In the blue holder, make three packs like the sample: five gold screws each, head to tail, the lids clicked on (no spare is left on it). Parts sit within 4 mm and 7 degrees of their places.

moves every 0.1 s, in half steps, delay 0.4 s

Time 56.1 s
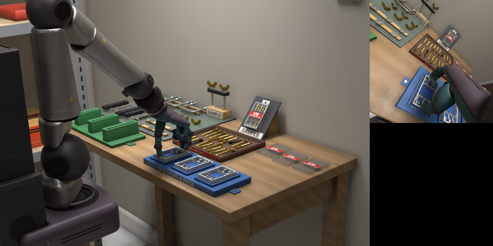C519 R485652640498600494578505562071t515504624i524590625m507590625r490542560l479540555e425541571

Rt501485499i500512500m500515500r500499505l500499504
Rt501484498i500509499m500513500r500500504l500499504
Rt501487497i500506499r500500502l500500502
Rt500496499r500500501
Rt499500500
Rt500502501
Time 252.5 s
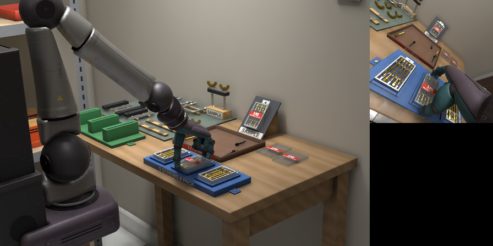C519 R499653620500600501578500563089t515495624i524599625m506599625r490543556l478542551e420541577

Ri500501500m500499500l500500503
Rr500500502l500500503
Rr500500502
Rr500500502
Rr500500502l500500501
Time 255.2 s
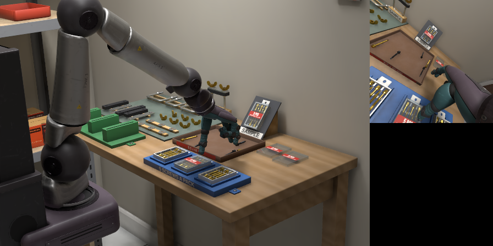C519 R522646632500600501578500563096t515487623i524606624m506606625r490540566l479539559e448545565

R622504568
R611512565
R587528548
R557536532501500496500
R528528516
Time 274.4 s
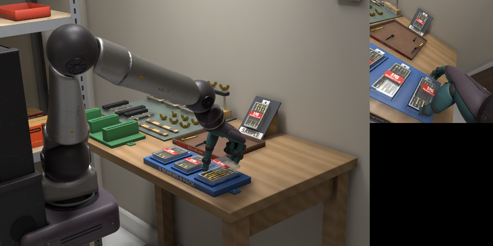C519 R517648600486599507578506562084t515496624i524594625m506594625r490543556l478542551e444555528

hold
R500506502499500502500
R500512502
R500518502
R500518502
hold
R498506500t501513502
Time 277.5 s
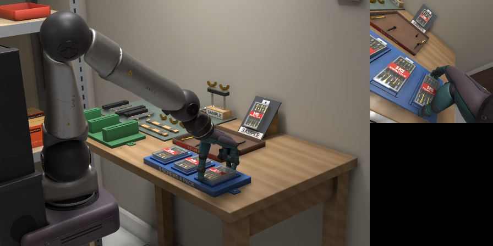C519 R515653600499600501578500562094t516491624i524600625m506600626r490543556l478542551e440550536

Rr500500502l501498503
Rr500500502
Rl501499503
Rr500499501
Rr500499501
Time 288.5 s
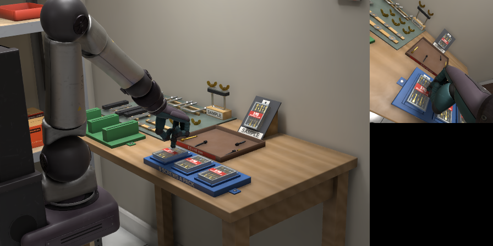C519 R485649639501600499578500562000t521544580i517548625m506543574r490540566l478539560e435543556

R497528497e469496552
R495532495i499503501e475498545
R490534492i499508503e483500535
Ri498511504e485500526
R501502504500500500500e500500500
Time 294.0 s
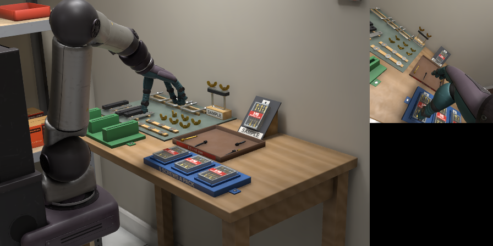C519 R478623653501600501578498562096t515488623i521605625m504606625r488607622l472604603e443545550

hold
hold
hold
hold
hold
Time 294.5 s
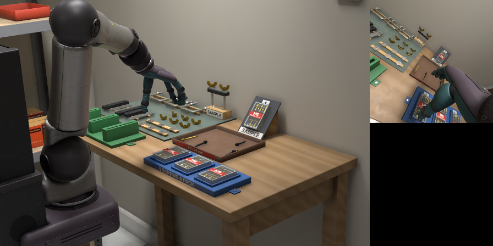C519 R478623653501600501578498562096t515488623i521605625m504606625r488607622l472604603e443545550

done
